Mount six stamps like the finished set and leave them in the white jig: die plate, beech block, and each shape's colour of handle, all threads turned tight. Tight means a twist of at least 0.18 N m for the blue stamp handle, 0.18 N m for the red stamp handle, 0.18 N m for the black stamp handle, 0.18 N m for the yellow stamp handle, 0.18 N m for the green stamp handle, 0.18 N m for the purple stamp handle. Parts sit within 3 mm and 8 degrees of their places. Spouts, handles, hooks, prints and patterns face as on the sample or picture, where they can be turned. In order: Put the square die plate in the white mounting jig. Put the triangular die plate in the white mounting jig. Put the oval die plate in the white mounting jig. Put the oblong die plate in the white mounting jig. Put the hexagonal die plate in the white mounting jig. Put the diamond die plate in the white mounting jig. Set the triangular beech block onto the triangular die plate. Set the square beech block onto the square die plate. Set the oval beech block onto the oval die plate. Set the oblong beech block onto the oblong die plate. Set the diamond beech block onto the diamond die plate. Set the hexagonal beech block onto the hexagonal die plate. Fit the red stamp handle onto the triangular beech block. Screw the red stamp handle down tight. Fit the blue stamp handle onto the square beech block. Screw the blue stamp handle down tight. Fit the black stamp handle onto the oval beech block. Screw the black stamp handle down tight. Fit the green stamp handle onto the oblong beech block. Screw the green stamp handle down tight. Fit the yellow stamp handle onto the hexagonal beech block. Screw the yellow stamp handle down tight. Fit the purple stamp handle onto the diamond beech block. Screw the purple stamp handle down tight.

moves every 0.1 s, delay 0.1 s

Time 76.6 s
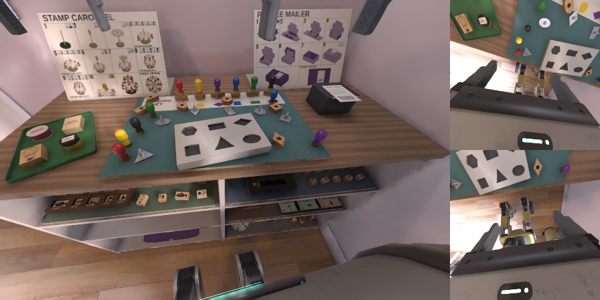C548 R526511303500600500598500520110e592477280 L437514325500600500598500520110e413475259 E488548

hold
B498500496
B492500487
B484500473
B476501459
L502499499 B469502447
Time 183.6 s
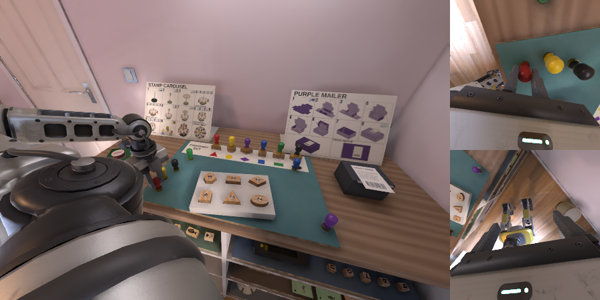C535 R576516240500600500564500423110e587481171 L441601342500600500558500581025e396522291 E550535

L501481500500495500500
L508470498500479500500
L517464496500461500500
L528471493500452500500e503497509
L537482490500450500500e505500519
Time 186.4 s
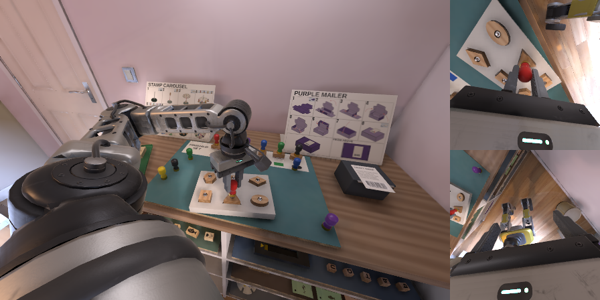C535 R576515240500600500564500423110e587481171 L506587325500600500413500451025e436542341 E550535

L500503500
L500504500
L500505500
L500504500
L500503500
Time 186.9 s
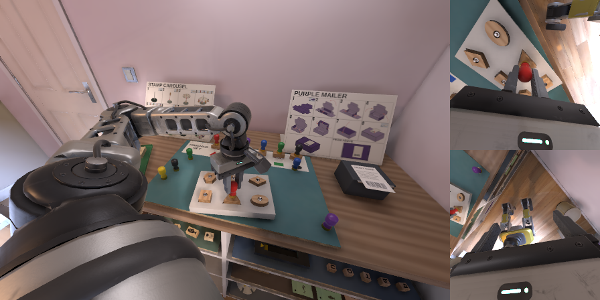C535 R576515240500600500564500423110e587481171 L506589325500600500413500451025e436543340 E550535

L500502500500504500500
L500501500500524500500
L500502500500546500500
L500502500500558500500
L500501500500560500500
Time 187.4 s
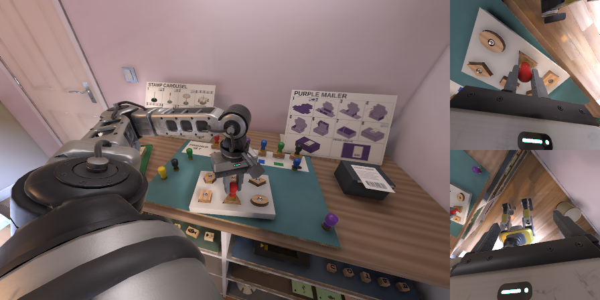C535 R576515240500600500564500423110e587481171 L507590325500600500400500493025e436543341 E550535

L499501500500561500500
L499502500500561500500
L499502500500561500500
L500501500500561500500
L500501500500560500500e501498500
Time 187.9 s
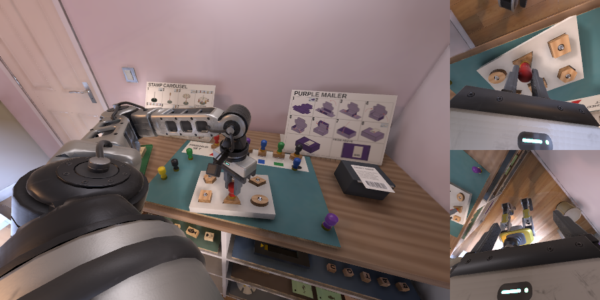C535 R576515240500600500564500423110e587481171 L506590325500600500449500586025e436544340 E550535

L500501500500560500500
L500501500500561500500
L500502500500560500500
L500502500500560500500
L500501500500560500500
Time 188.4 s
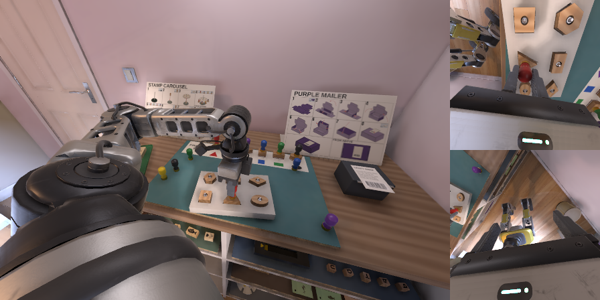C535 R576516240500600500564500423110e587481171 L506590325500600500553500585025e436544340 E550535

L500501501500560500500
L500501501500560500500
L500501501500560500500
L500502501500561500500e501498500
L500502500500561500500
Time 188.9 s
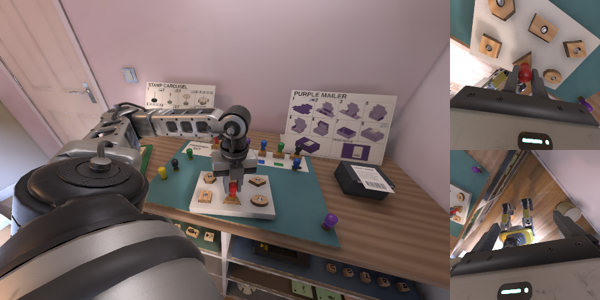C535 R576516240500600500564500423110e587481171 L506590325500600500600500492025e436543340 E550535

L500501500500560500500
L500501500500560500500
L500502500500560500500
L500502500500560500500
L500501500500556500500
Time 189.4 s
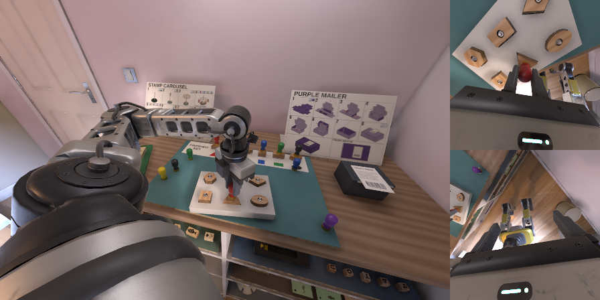C535 R576516240500600500564500423110e587481171 L506591325500600500538500408025e436544340 E550535

L500501500500536500500
L500501500500514500500
hold
hold
L500502500500500500510
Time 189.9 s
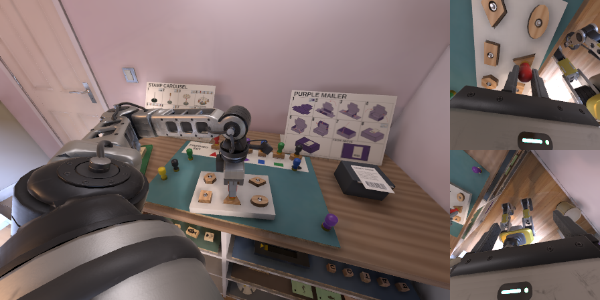C535 R576516240500600500564500423110e587481171 L506590325500600500496500400025e436544340 E550535

L500502500500500500509
hold
hold
L501499500500495500500
L500499500500475500500
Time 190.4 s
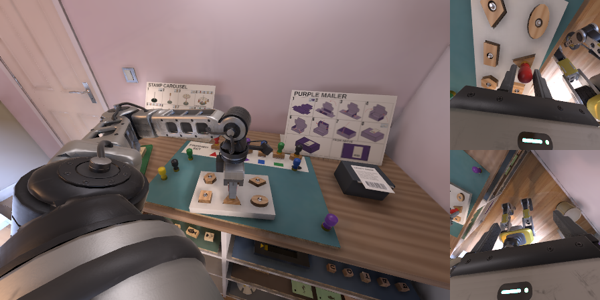C535 R576516240500600500564500423110e587481171 L506591325500600500496500400034e436544340 E550535

L500499500500453500500e499495501
L500500500500441500500
L500499501500439500500
L500500500500439500500
L500500500500439500500
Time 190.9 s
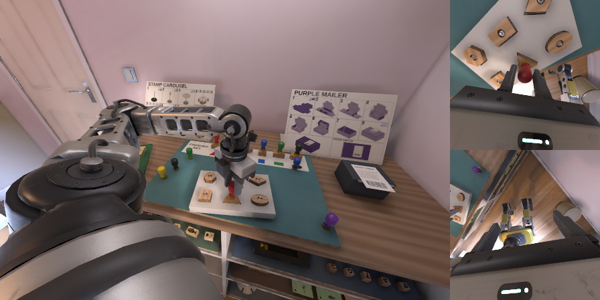C535 R576515240500600500564500423110e587481171 L506590325500600500576500435034e436542341 E550535

L500500499500439500500
L500500500500439500500
L500500500500439500500
L500500500500439500500
L500500500500439500500
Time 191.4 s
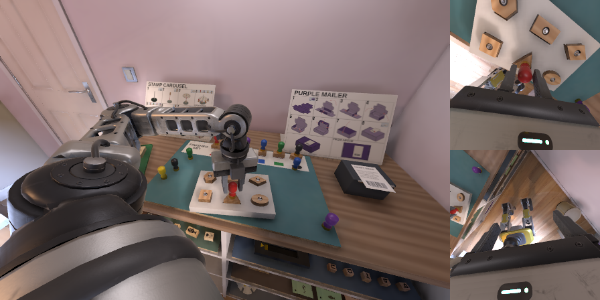C535 R576515240500600500564500423110e587481171 L506590325500600500592500540034e436543341 E550535

L500500500500439500500
L500500500500439500500
L500500500500439500500
L500500500501439500500
L500500500501439500500e501497500
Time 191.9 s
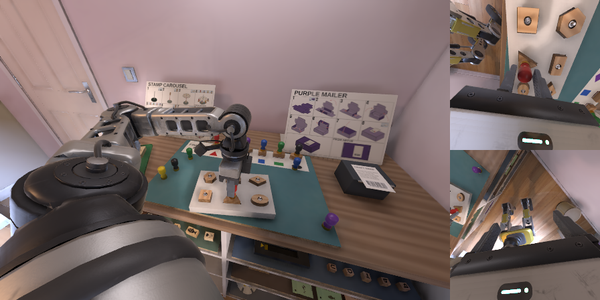C535 R576515240500600500564500423110e587481171 L506590325500600500505500600034e436543340 E550535

L500500500500439500500
L500500500500439500500
L500501500500439500500
L500500500500439500500
L500500500500439500500
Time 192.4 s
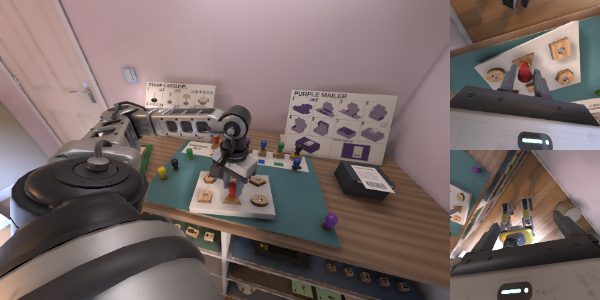C535 R576516240500600500564500423110e587481171 L506590325500600500413500548034e436543340 E550535

L500500500500439500500
L500500500500439500500
L500500500500439500500
L500500500500439500500
L500500500500444500484
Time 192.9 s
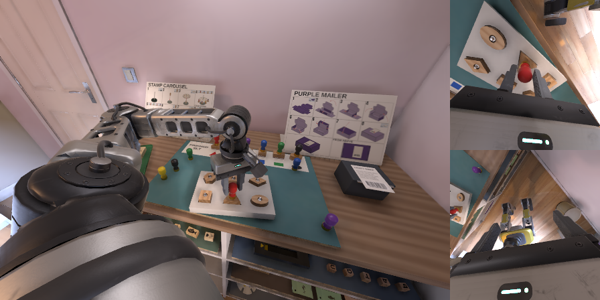C535 R576516240500600500564500423110e587481171 L506590325500600500418500443034e436544340 E550535

L500500500500464500500
L500500500500486500500
hold
L500500500500504500500
L500500500500525500492e500498500
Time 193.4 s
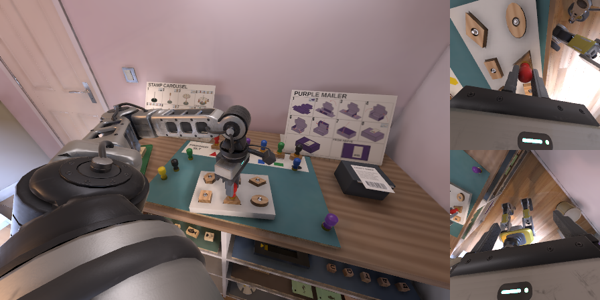C535 R576516240500600500564500423110e587481171 L506590325500600500449500414025e436544340 E550535

L500500500500547500500
L500500500500559500500
L500500500500561500500
L500500500500561500500
L500500500500561500500
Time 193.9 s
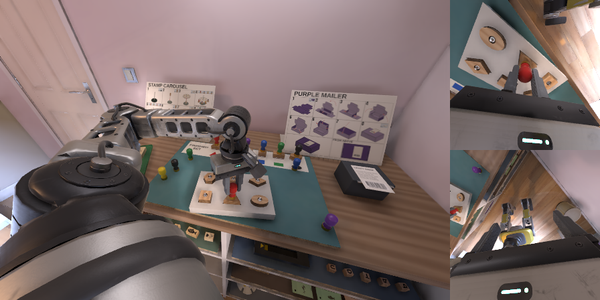C535 R576516240500600500564500423110e587481171 L506591325500600500401500486025e436544340 E550535

L500500500500561500500e499496501
L500500500500561500500
L500500500500561500500
L500500500500561500500
L500500500500561500500
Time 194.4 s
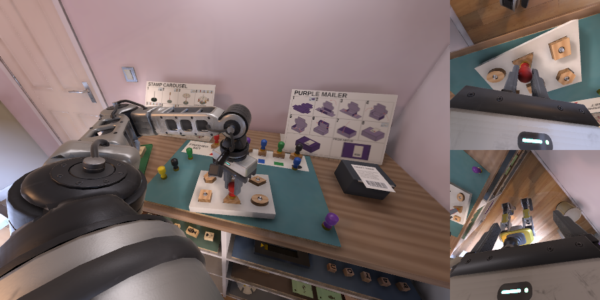C535 R576515240500600500564500423110e587481171 L506590325500600500444500583025e436542340 E550535

L500500500500561500500
L500500500500561500500
L500500500500561500500
L500500500500561500500
L500500500500561500500
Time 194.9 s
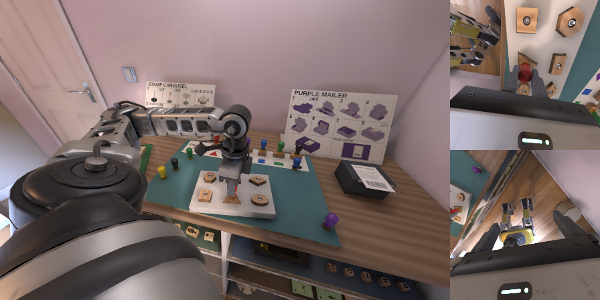C535 R576515240500600500564500423110e587481171 L506590325500600500549500587025e437543341 E550535

L500500500500561500500
L500500500500561500500e499496500
L500500500500561500500
L500500500500561500500
L500500500500561500500
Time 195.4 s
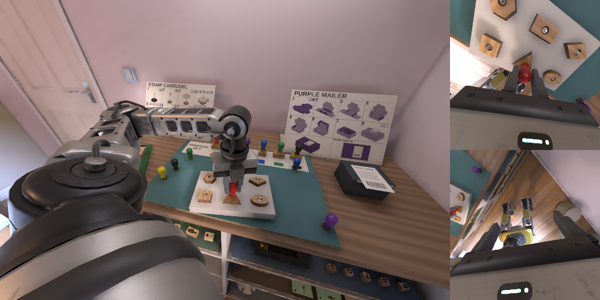C535 R576515240500600500564500423110e587481171 L506591325500600500600500494025e436543341 E550535

L500500500500561500500
L500500500500561500500
L500500500500561500500
L500500500500562500500
L500500500500557500500
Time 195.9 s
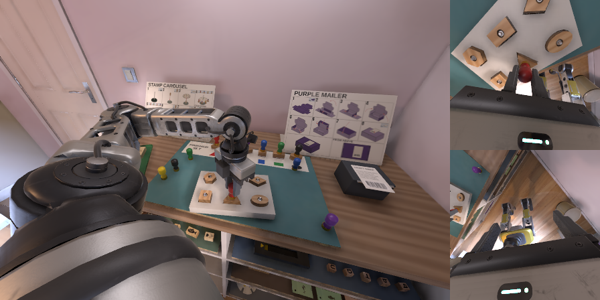C535 R576515240500600500564500423110e587481171 L506591325500600500539500408025e436543340 E550535

L500500500500536500500
L500500500500514500500
hold
hold
L500500500500500500510
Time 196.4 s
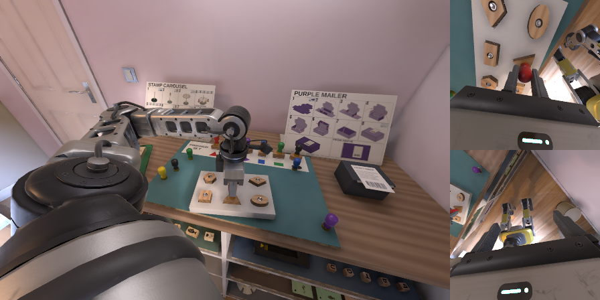C535 R576515240500600500564500423110e587481171 L506591325500600500496500400025e436543340 E550535

L500500500500500500509
hold
hold
L500500500500496500500
L500500500500475500500
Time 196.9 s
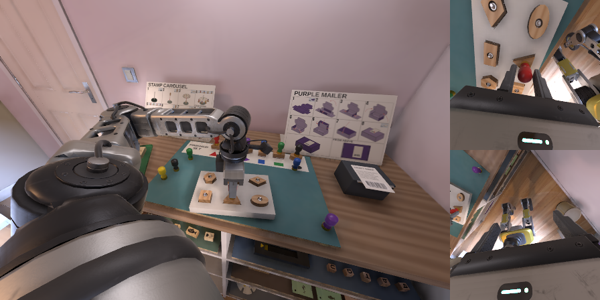C535 R576515240500600500564500423110e587481171 L506591325500600500496500400034e436543340 E550535

L500500500500453500500
L500500500500442500500
L500500500500439500500e501498500
L500500500500439500500
L501500500500439500500
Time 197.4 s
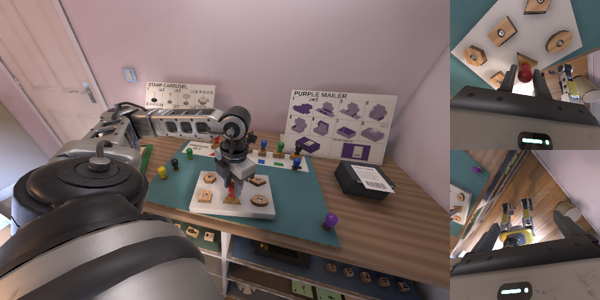C535 R576516240500600500564500423110e587481171 L506591325500600501576500435034e436543340 E550535

L500500500499439500500
L500500500500439500500
L500500500500439500500
L500500500500439500500
L500500500500439500500
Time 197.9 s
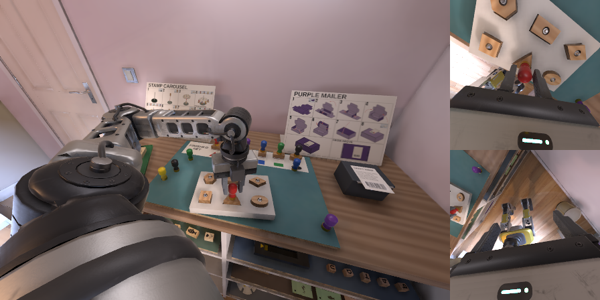C535 R576516240500600500564500423110e587482171 L506591325500600500592500539034e436544340 E550535

L500500500500439500500e500498500
L500500500500439500500
L500500500500439500500
L500500500501439500500
L500500500501439500500
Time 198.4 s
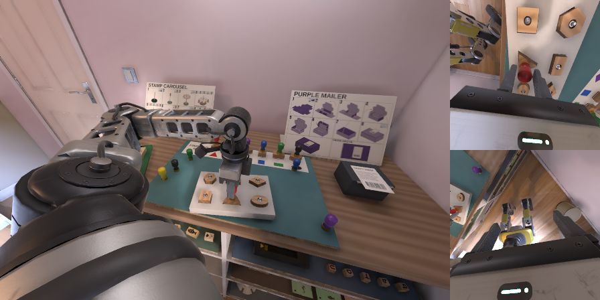C535 R576516240500600500564500423110e587482171 L506591325500600500505500600034e436544340 E550535

L500500500500439500500
L500500500500439500500
L500500500500439500500
L500500500500439500500e499496501
L500500500500439500500
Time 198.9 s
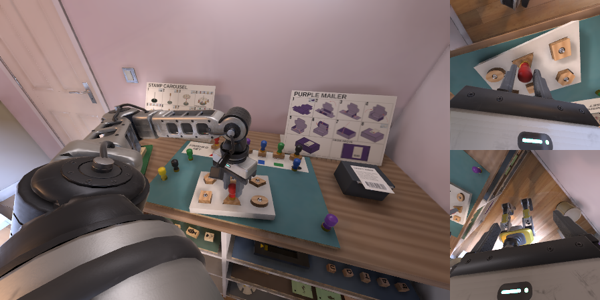C535 R576516240500600500564500423110e587482171 L506591325500600500413500549034e436544340 E550535

L500499500500439500500
L500500500500439500500
L500500500500439500500
L500500500500439500500
L500500500500443500483
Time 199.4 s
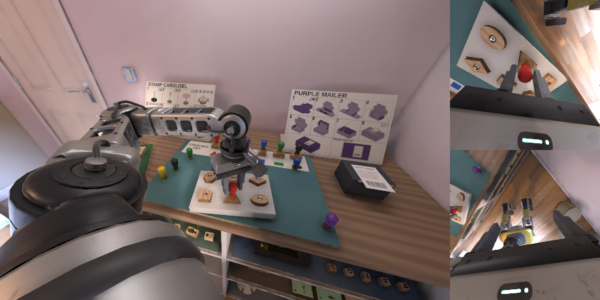C535 R576515240500600500564500423110e587481171 L506590325500600500418500443034e436543340 E550535

L500500500500464500500
L500500500500486500500
hold
L500500500500504500500
L500500500500525500492
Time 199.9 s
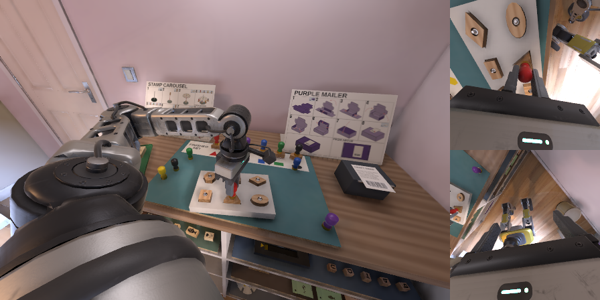C535 R576515240500600500564500423110e587481171 L506590325500600500450500414025e436543340 E550535

L500500500500548500500
L500500500500559500500
L500500500500561500500
L500500500500561500500
L500500500500561500500e500497500
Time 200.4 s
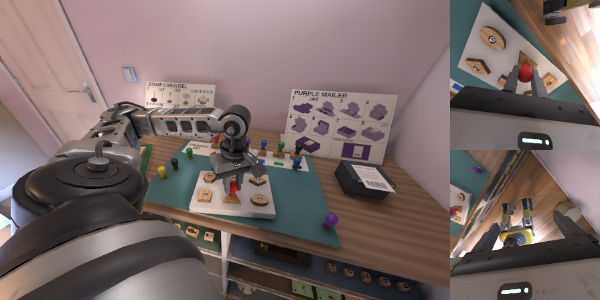C535 R576515240500600500564500423110e587481171 L506590325500600500401500486025e436543340 E550535

L500500500500561500500
L500500500500561500500
L500500500500561500500
L500500500500561500500
L500500500500561500500
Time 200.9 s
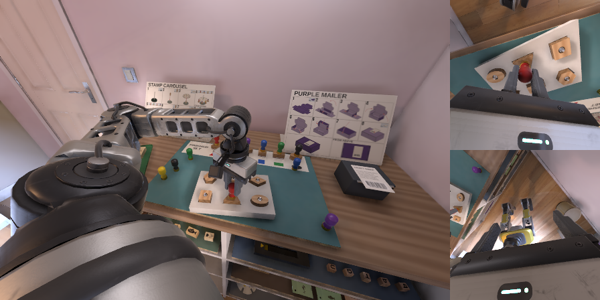C535 R576515240500600500564500423110e587481171 L506591325500600500444500583025e436543340 E550535

L500500500500561500500
L500500500500561500500
L500500500500561500500
L500500500500561500500
L500500500500561500500e500497500
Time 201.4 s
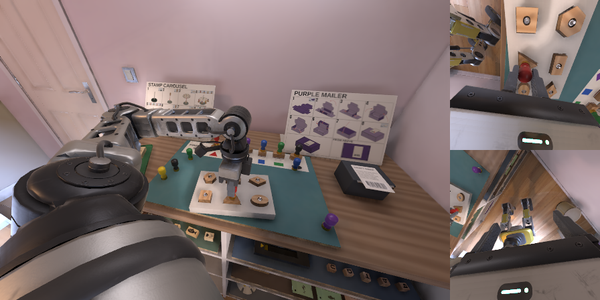C535 R576515240500600500564500423110e587481171 L506591325500600500549500587025e436544340 E550535

L500500500500561500500
L500500501500561500500
L500500500500561500500
L500500500500561500500
L500500500500561500500
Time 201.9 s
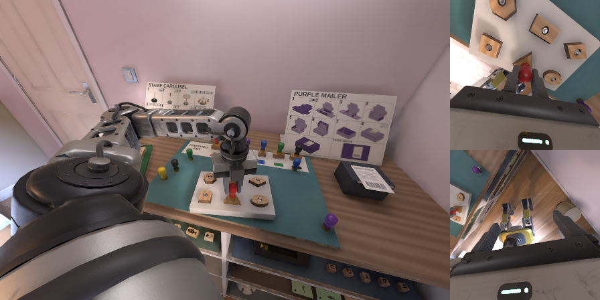C535 R576516240500600500564500423110e587481171 L506591325500600500600500494025e436544340 E550535

L500500500500561500500
L500500500500561500500
L500500500500561500500
L500500500500561500500
L500500500500557500500
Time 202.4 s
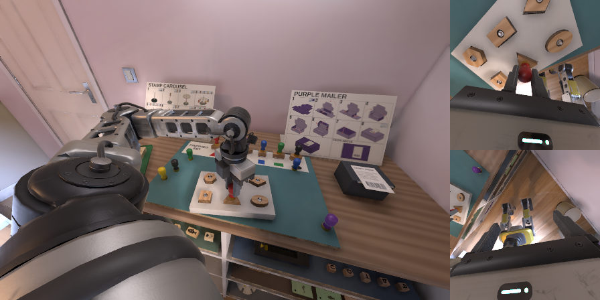C535 R576516240500600500564500423110e587481171 L506591325500600500539500408025e436544340 E550535

L500500500500537500500e500498500
hold
hold
L500500500500500500500
hold
L500500500500500500510
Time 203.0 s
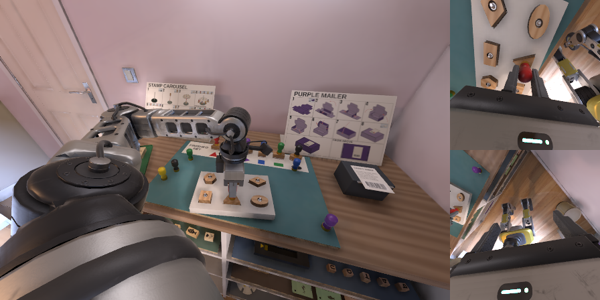C535 R576516240500600500564500423110e587482171 L506591325500600500496500400025e436544340 E550535

L500500500500500500509
hold
hold
L500500500500496500500
L500500500500477500500
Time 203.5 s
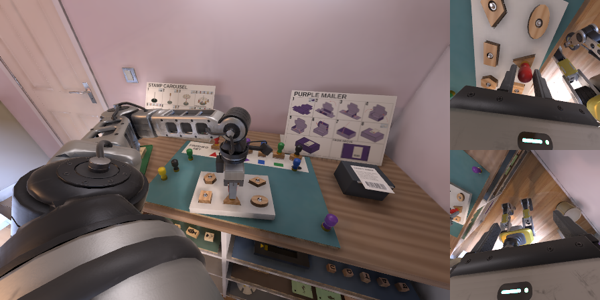C535 R576516240500600500564500423110e587482171 L506591325500600500498500400034e436544340 E550535

L500500500500457500500
L500500500500447500500
L500500500500444500500
L500500500500444500500
L500500500500444500500
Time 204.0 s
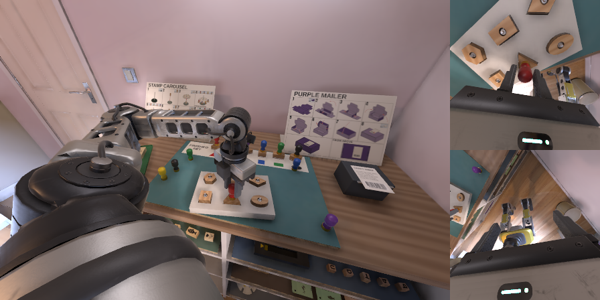C535 R576516240500600500564500423110e587482171 L506591325500600500578500437034e436544340 E550535

L500500500500444500500e500496501
L500500500500444500500
L500500500500444499500
L500500500500444500500
L500500500500444500500
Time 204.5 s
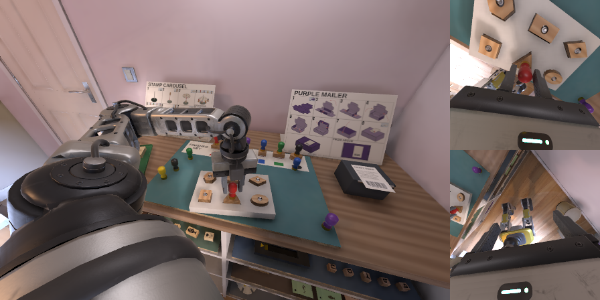C535 R576515240500600500564500423110e587481171 L506590325500600500594500534034e436542340 E550535

L501500500500444500500
L500500500500444500500
L500500500500444500500
L500500500500444500500
L500500500500445500500
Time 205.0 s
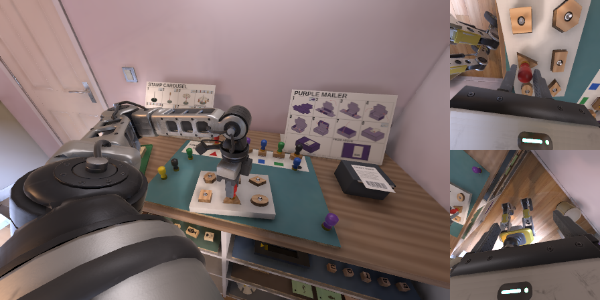C535 R576515240500600500564500423110e587481171 L506590325500600500520500598034e436543340 E550535

L500500500500445500500
L500500500500444500500
L500500500500444500500
L500500500500448500483
L500500500501467500500
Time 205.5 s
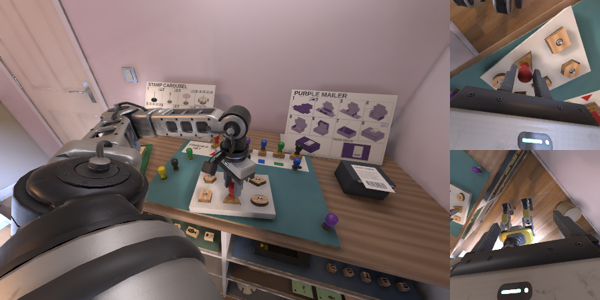C535 R576515240500600500564500423110e587481171 L506590325500600500429500570027e436544340 E550535

L500500500501487500500
hold
L500500501500504500500
L500500501500524500500e500496500
L500500500500545500500
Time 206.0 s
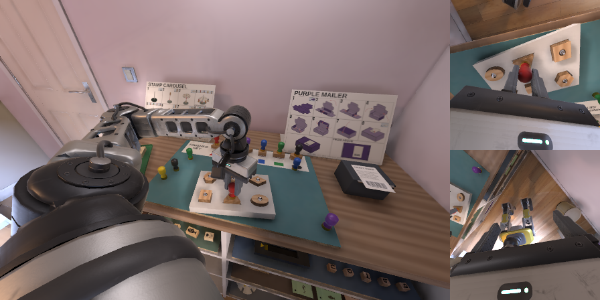C535 R576515240500600500564500423110e587481171 L506590325500600500430500572025e436543340 E550535

L500500500500555500500
L500500500500557500500
L500500500500558500500
L500500500500558500500
L500500500500558500500
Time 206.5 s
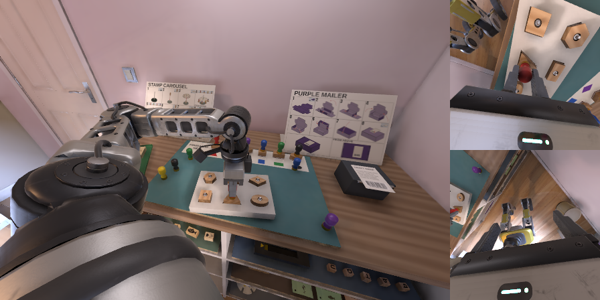C535 R576515240500600500564500423110e587481171 L506591325500600500526500597025e436543340 E550535

L500500500500558500500
L500500500500558500500
L500500500500558500500
L500500500500558500500
L500500500500557500500e500497500
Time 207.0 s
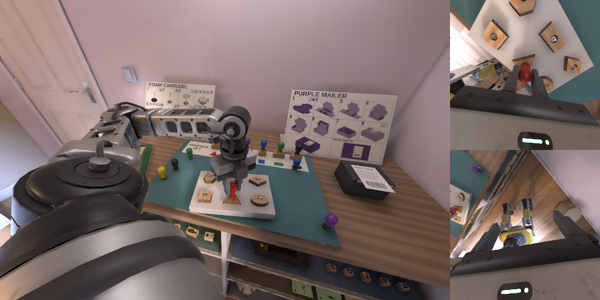C535 R576515240500600500564500423110e587481171 L506591325500600500597500525025e436544340 E550535

L501500500500558500500
L500500500500557500500
L500500500500548500500
L500500500500537500500
L500500500500528500500
